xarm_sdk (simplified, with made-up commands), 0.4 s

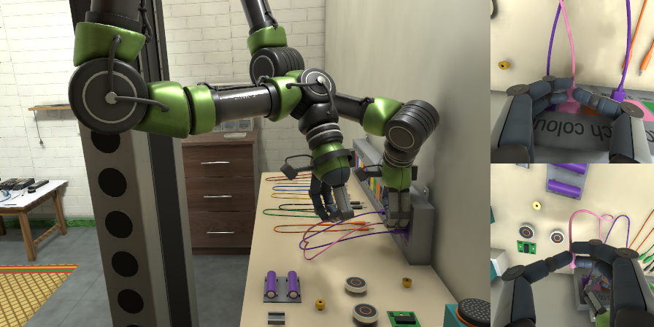R 312 -125 926, 6 9 -99, -42 90 6, 0, tips 0 -8 125, 12 7 129, -12 9 130. L 439 16 860, -3 -5 -100, -11 99 -5, 2, tips 0 9 125, 12 -8 132, -12 -12 131. Base. Camera 298 -780 1225, -20 94 -27, 98 20 -5
right.set_servo_cartesian([312.4, -124.6, 925.7, 176.7, 5.2, -155.3])
right.set_gripper_position(0)
right.move_thumb(0.0, -8.2, 125.1)
right.move_index(11.5, 7.1, 129.4)
right.move_middle(-11.5, 8.9, 130.3)
left.set_servo_cartesian([438.9, 15.7, 860.4, -177.2, -2.1, -173.6])
left.set_gripper_position(11)
left.move_thumb(0.0, 8.8, 124.8)
left.move_index(11.5, -7.8, 131.6)
left.move_middle(-11.5, -12.0, 131.3)
base.move(0.0, 0.0, 0.0)

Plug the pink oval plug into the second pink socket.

right.set_servo_cartesian([313.6, -124.5, 925.4, 176.7, 5.2, -155.3])
right.move_thumb(0.0, 8.8, 112.1)
right.move_index(11.5, -8.9, 118.4)
right.move_middle(-11.5, -8.5, 119.1)
left.set_servo_cartesian([451.7, 16.6, 860.6, -176.9, -1.5, -173.5])
left.set_gripper_position(0)
left.move_thumb(0.0, -8.2, 112.9)
left.move_index(11.5, 9.7, 118.2)
left.move_middle(-11.5, 7.0, 118.3)
base.move(0.1, 0.0, 0.0)
